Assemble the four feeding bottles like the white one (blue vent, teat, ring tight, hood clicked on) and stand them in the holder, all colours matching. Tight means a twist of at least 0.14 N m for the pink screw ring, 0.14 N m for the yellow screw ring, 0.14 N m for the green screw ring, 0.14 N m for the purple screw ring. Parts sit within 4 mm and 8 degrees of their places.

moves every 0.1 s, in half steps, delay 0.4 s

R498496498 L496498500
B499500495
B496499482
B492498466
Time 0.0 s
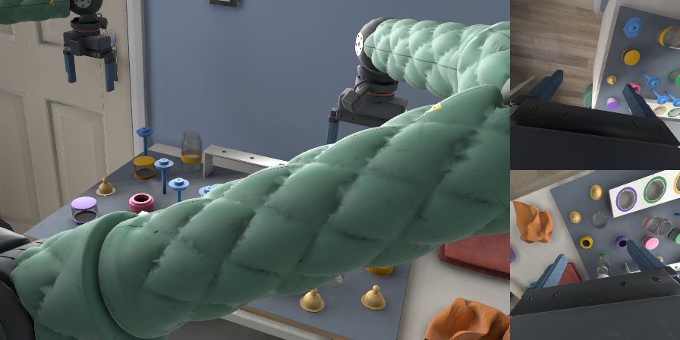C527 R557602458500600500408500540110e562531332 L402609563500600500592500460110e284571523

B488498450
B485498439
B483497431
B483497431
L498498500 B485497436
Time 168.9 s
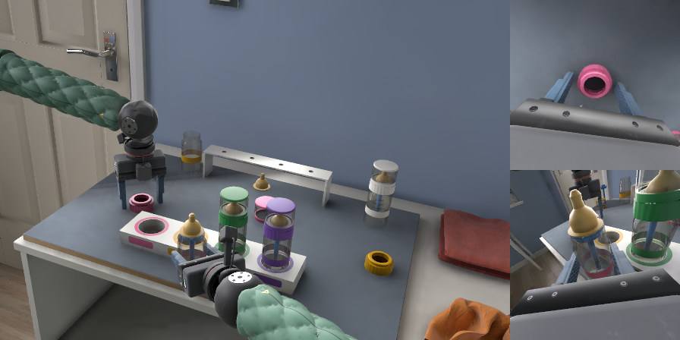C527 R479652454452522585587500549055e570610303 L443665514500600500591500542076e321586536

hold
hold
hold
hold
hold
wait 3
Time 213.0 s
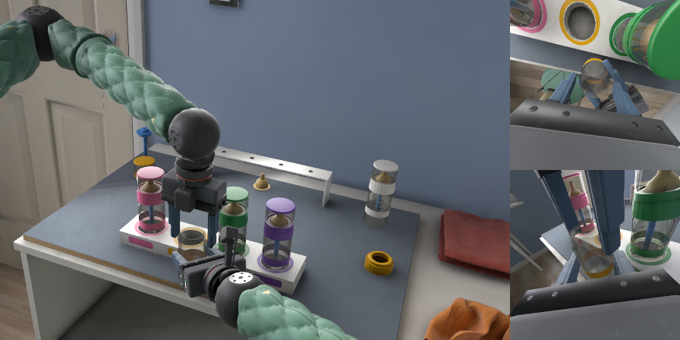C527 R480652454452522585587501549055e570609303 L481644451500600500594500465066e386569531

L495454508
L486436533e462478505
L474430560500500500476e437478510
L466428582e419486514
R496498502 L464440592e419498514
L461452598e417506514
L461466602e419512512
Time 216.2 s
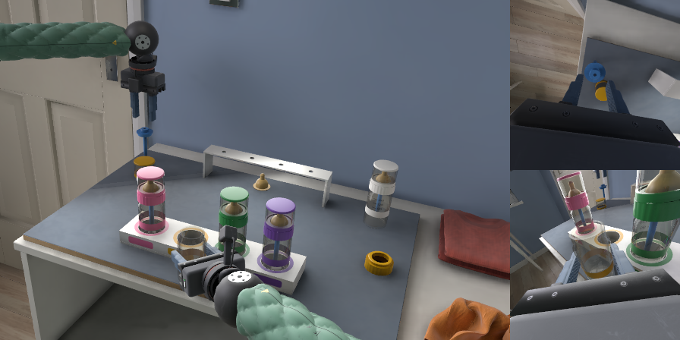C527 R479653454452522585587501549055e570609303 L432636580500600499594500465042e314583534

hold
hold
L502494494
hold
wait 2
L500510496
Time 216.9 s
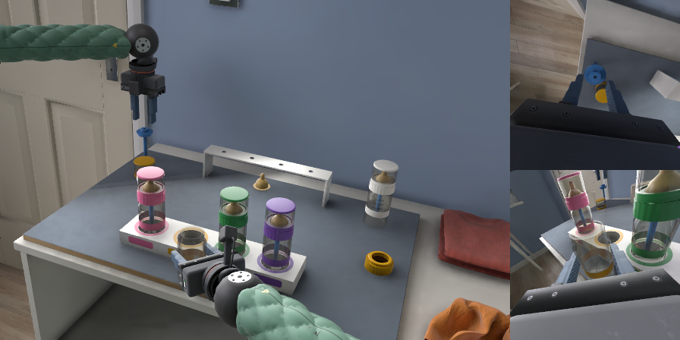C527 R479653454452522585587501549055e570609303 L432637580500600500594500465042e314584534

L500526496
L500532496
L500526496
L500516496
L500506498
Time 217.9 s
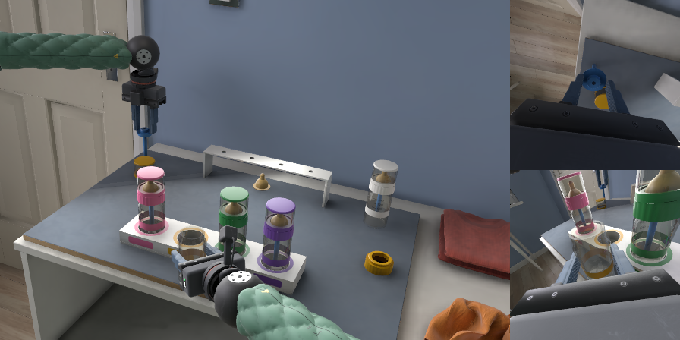C527 R479652454452522585587501549055e570609303 L432644579500600500594500465042e314586534

L498496496
hold
hold
L500496498500500500496
hold
hold
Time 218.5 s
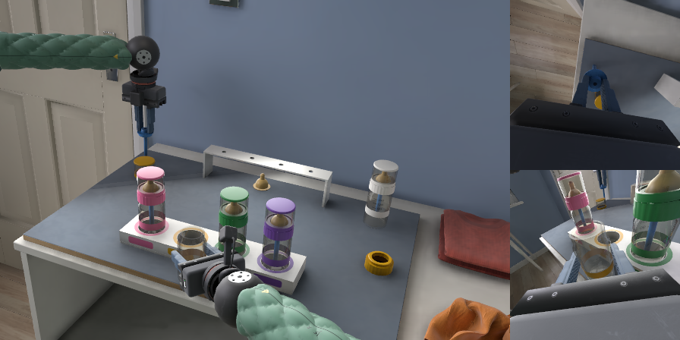C527 R479653454452522585587501549055e570609303 L432644579500600500594500465022e314587534

hold
L500474496e516490503
L500448494e514480501
L505414486e518472501
L508398472e520472501
L520402447e524470502
L527418422e526472502
L535442404e526474502
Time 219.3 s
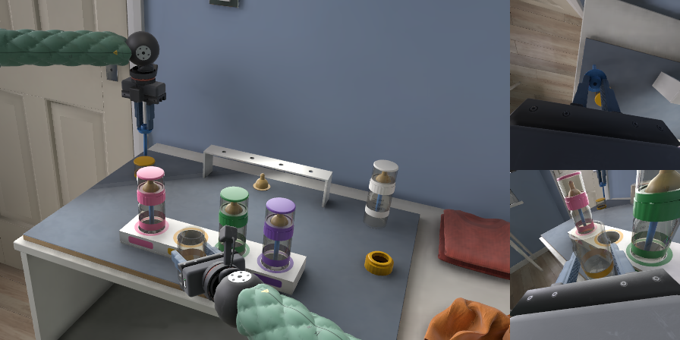C527 R479653454452522585587501549055e570609303 L432640579500600500594500465021e313584534

L537460394
L540474390498500500500
L540478386
L540480388e542480505
L540480386e548478505
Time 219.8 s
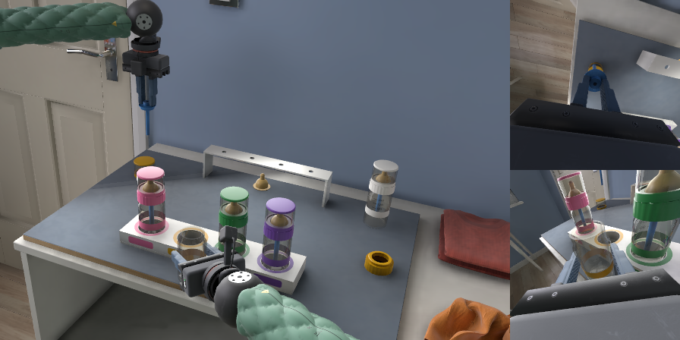C527 R479652454452522585587501549055e570609303 L438619564500600501594500465021e316577533

L540480386e552474504
L540480388
L540480388
L540480388
L540482388e570474501
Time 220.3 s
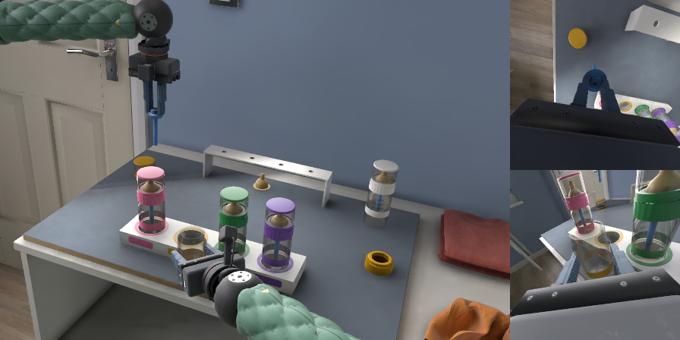C527 R479652454452522585587501549055e570609304 L449613536500600500594500465021e323572534

L540480388e574468497
L538480388e577466493
L538480386
L540480388
L540482388e589472486
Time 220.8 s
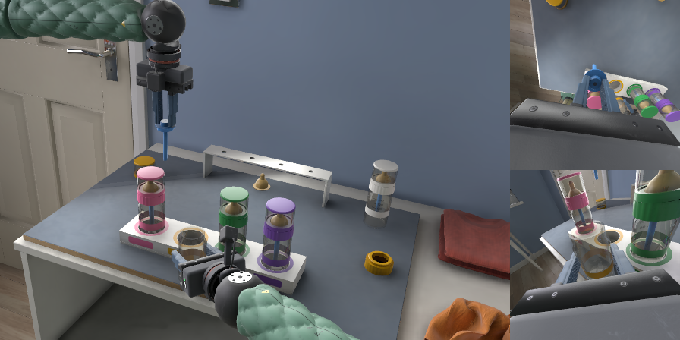C527 R479653454452522585587501549055e570609304 L459609510500600500594500465021e337565534

L538482390e589468482
L538482390e592468478
L538488390e594472474
L535502396e592482474
L525540426e573508487
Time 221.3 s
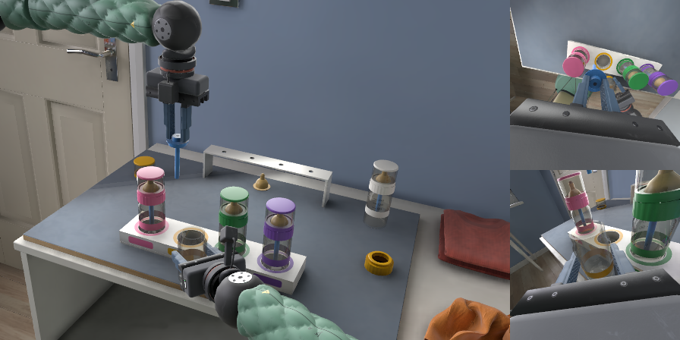C527 R480653454452522585587501549055e570609304 L471605479500600500594500465021e357555532

L513582455e556534500
L501602484e533552512
L496598498e523554514
L496578500e517546511
L498552500e516534507
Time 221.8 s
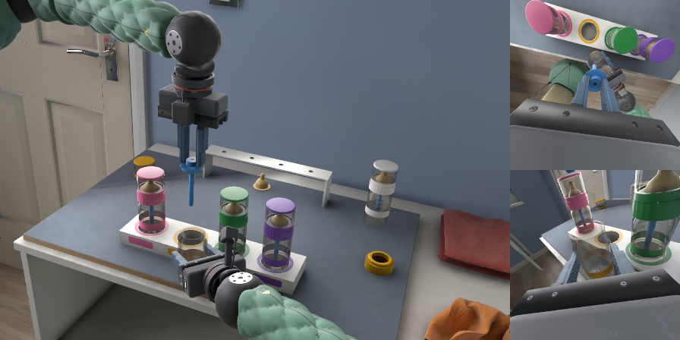C527 R480652453452522585587501549055e570609304 L481606452500600501594500465021e379548526

L498530498
L498514500
hold
hold
L496498500
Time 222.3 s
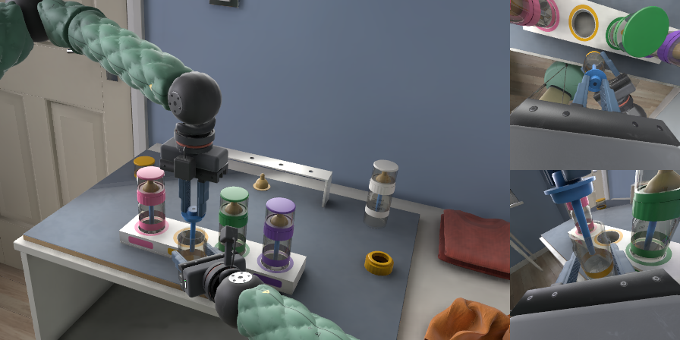C527 R480653454452522585587501549055e570609304 L481629450500600500594500465021e384558528

hold
hold
hold
hold
hold
L496498504
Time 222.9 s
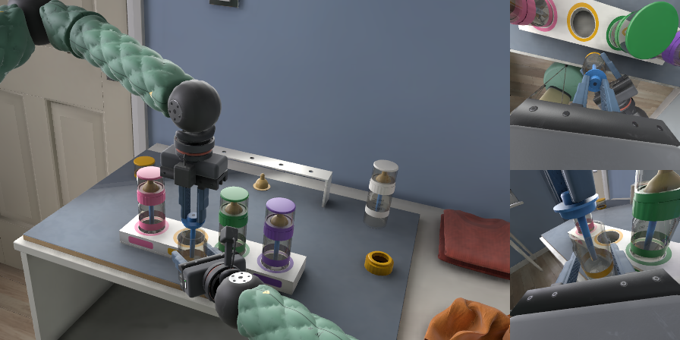C527 R480653454452522585587501549055e570609304 L481631450500600500594500465021e384560529

hold
hold
L496498500
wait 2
L498508500
L496522502
L496530502
L498528502
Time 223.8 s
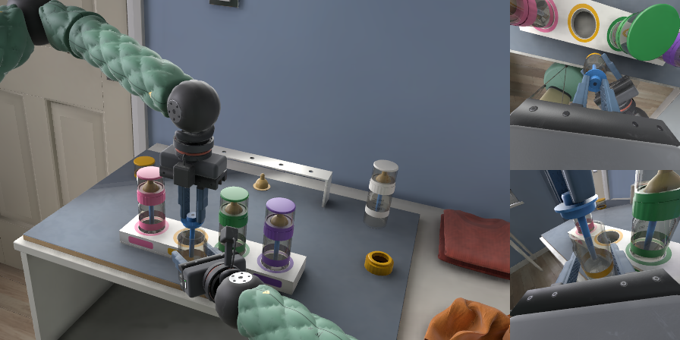C527 R480653454452522585587501549055e570609304 L481631451500600500594500465021e384560529

L498520500
L496510500
hold
L498500500
hold
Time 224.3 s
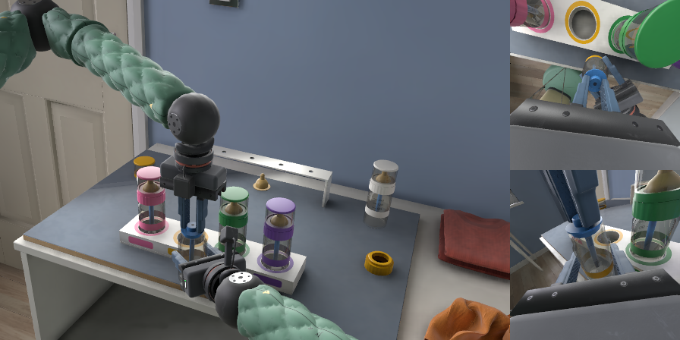C527 R480653454452522585587501549055e570609304 L481637451500600500594500465021e384563530

hold
L496498500500500500520
hold
hold
L498498500
hold
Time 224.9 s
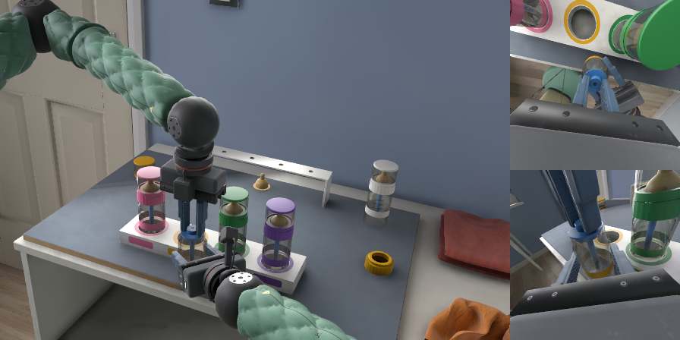C527 R480653454452522585587501549055e570609304 L481638451500600500594500465021e385564530

hold
L498476500e502492496
L500452504502500498500e496478494
L505424520506500496500e486466493
L513410543512500495512e481458491
L523418572521500491500e479458490
L532444594527500490500e482470493
